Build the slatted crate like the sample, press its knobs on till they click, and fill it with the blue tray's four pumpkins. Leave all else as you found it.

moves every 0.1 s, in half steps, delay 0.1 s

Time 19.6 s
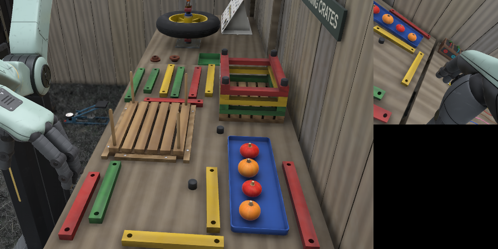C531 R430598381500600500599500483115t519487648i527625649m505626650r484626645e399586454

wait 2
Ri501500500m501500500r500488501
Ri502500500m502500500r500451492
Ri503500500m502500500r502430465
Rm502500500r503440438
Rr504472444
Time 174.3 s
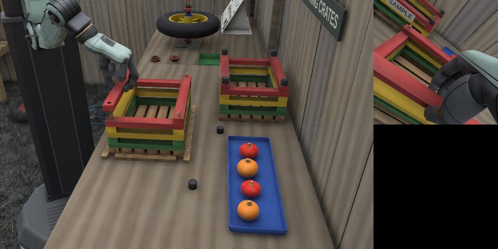C531 R446614502501600500600499491024t519535648i531578649m508578650r486552568e372594564

R500522502
R500526502
R500524500
R500520500
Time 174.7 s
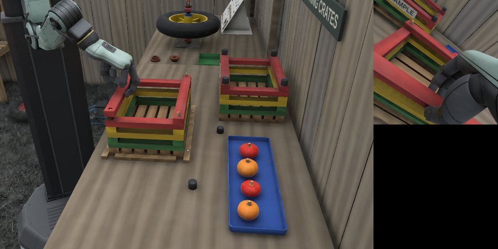C531 R446620502501600501600499491024t519535648i531578649m508578650r486552568e370594566

R500512500
hold
Rt503526492i498487496m499486494
hold
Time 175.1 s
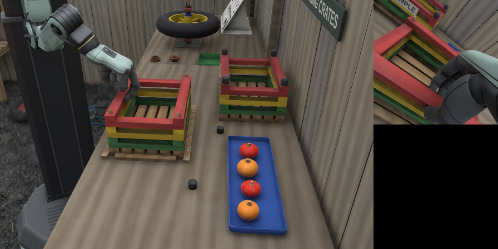C531 R446622502501600500600499491024t519534648i531578649m508578650r486552568e370594566

Rt502520494i498490497m499489496
Rt501507498i500497499m500496499
R500502498t500500499i500501500m500501500
R500500498t500499500
R500496502i500501500m500501500
R501482508t500499500i500501500m500501500
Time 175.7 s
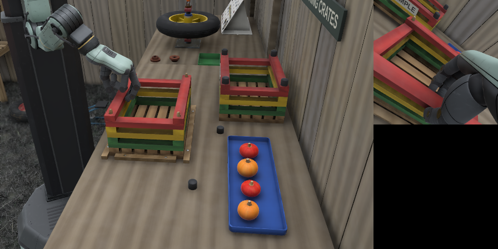C531 R446622502501600500600499491028t519532648i531579650m508579650r486552568e370594566

R503468519500498500500t500498500i500503500m500503500
R509464536498496500500t500496500i500504500m500504500
R517466555t500497500i500503500r500498503
R528472571498496502500r500497507
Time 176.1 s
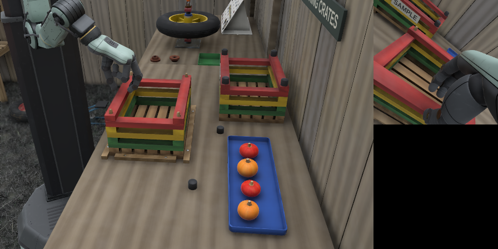C531 R448614510501600499600499492035t519529648i531583650m508583650r486552568e368594568

R539478580498494502500r500497508
R543484581498494500500r500498507
R545488579498494498500r500499505
R545490579496494497500
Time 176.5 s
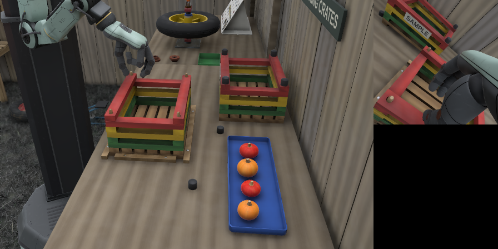C531 R458610527500600497600500497036t519528648i531583650m508584650r487548577e364593567

R545494579496494499500r500500502
R547496579498494500500
R549498580498494500500
R549500582496494499500
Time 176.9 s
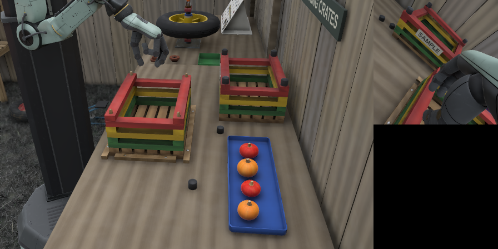C531 R467609542500600494600500500036t519528648i531583650m508584650r487548579e365594564

R553500584496492497500
R554502586496492497500
R558504589496492499500
R562508590494492499500
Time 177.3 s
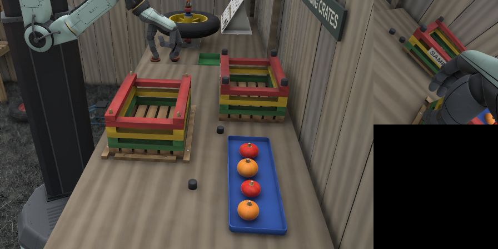C531 R480610563501599489600500506036t519528648i531583650m508584650r487548579e375594561

R564510590494492499500
R564512590496492499500
R565514586496492497500
R567518582494492497500
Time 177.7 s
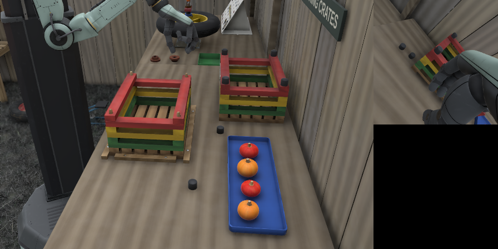C531 R493612581501599485599500511036t519528648i531583650m508584650r487548579e386593564

R569522580494494497500
R574526577496494497500
R579530570496494499500
R582536560496494499500
